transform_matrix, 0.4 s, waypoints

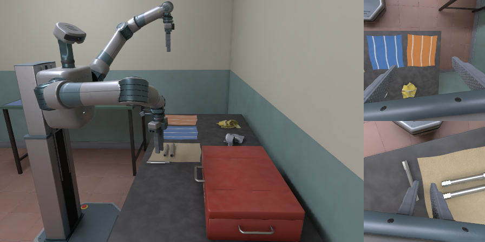R 515 -70 65, 0 0 -100, 37 93 0, 27. L 518 547 568, -3 20 -98, -14 97 21, 128. Base. Camera 685 -1274 625, -4 95 -31, 100 4 -1
right matrix: -0.928 0.373 0.003 0.515 0.373 0.928 -0.002 -0.070 -0.003 -0.001 -1.000 0.065; gripper: 0.027
left matrix: -0.990 -0.136 -0.031 0.518 -0.139 0.969 0.205 0.547 0.002 0.207 -0.978 0.568; gripper: 0.128
base: 0.000 0.000 0.000

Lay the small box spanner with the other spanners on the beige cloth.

right matrix: -1.000 -0.016 0.002 0.507 -0.016 1.000 -0.001 -0.102 -0.002 -0.001 -1.000 0.063; gripper: 0.030
left matrix: -0.990 -0.136 -0.032 0.518 -0.139 0.969 0.206 0.547 0.003 0.208 -0.978 0.568
